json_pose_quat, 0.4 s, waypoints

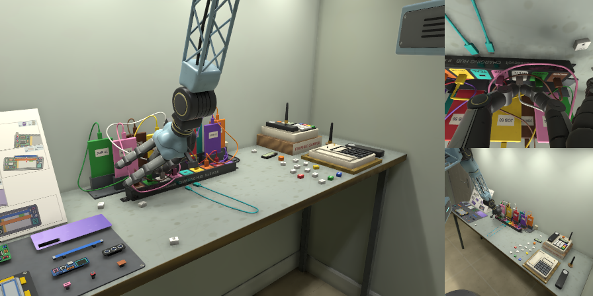R 532 684 891, 51 35 -79, -56 83 1, 1, tips 0 -12 175, 30 126 155, 0 12 177, -30 128 154. Base. Camera -398 589 1231, 95 -9 -29, -9 -100 0
{"arm": {"position": [0.532, 0.684, 0.891], "rotation": [0.311, -0.275, 0.904, 0.100], "gripper": 0.001, "thumb": [0.000, -0.012, 0.175], "index": [0.030, 0.126, 0.155], "middle": [0.000, 0.012, 0.177], "ring": [-0.030, 0.128, 0.154]}, "base": [0.000, 0.000, 0.000]}

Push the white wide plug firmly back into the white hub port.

{"arm": {"position": [0.531, 0.686, 0.891], "rotation": [0.308, -0.276, 0.905, 0.096], "gripper": 0.000, "thumb": [0.000, -0.009, 0.175], "middle": [0.000, 0.007, 0.177], "ring": [-0.030, 0.128, 0.153]}}
